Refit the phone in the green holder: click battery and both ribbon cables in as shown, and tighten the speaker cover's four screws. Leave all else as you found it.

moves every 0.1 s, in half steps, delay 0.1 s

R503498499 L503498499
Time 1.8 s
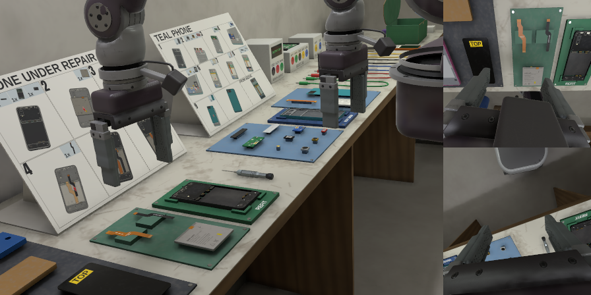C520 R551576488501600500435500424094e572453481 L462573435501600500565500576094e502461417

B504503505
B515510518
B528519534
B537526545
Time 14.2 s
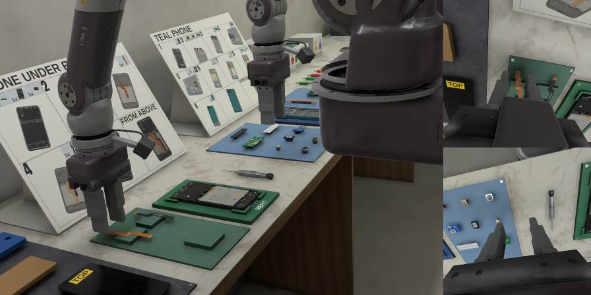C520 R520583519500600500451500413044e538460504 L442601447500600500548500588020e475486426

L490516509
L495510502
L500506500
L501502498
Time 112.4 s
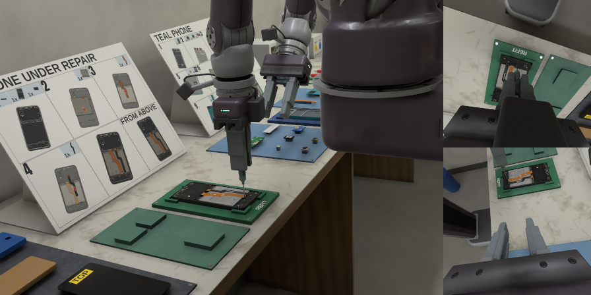C520 R520579511468574442412500548032e551471524 L500587467500600500453500412012e512466440

L502506494500526500500
hold
hold
L500500496
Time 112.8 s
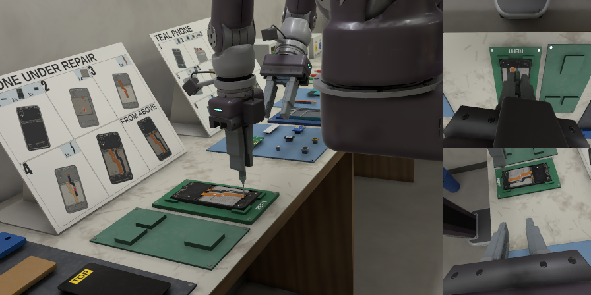C520 R520579511468575442412500548032e551471524 L500587467500600500436500423012e512466440

L501494498498494499500
L501494498500454500500
L499496497500412500500
L501496494500396500500
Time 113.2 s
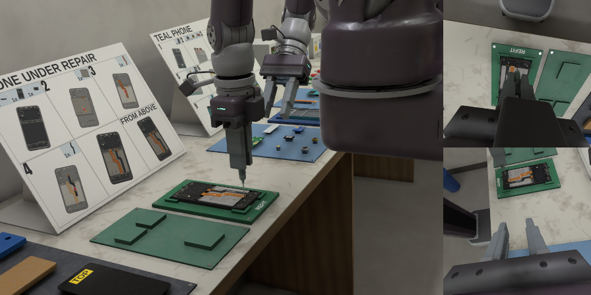C520 R520579511468575442412500548032e551471524 L500587467500600500457500410012e512466440

L499498493500394500500
L499500493500392500500
L499500493500390500500
L499498493502392501500
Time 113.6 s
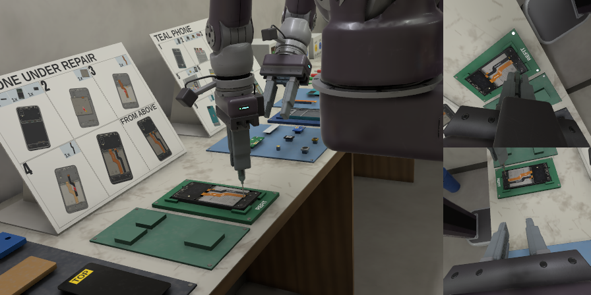C520 R520579511468575442412500548032e551471524 L500587466500600500537500407012e512465440

L498498490502392501500
L498498490501392498500
L499498491501390498500
L499498493500390500500
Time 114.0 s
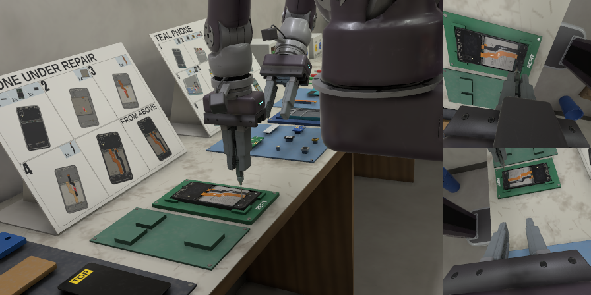C520 R520579511468574442412500548032e551471524 L499587464500600500594500465012e511465439

L497498492500392500500
L497498492500392500500
L498498490500392500500
L498498490500392500500
